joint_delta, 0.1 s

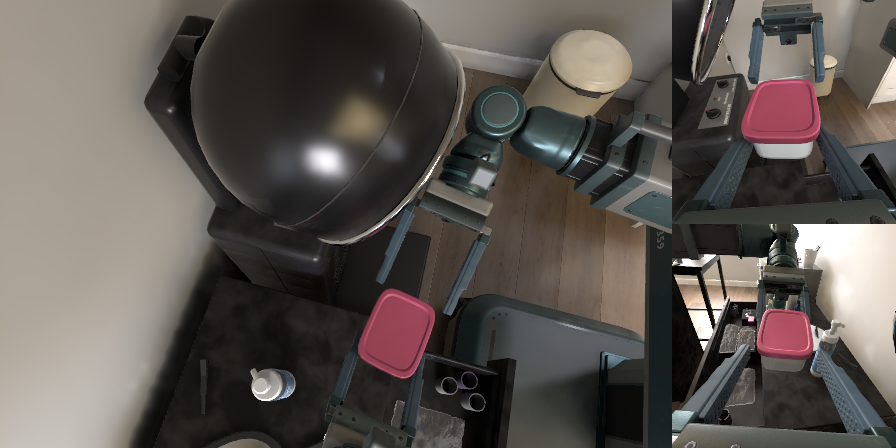R joints 10 6 6 69 -89 90, 497 -20 274, 17 92 -36, 98 -18 1, 80. L joints 12 27 61 61 -104 82, 512 61 245, -7 -88 -48, -100 8 0, 68. Torso joints 480. Camera 556 111 796, 12 -34 -93, -96 -27 -2

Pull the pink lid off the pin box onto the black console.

R466501501509532513500 L501500500503499500490 T499
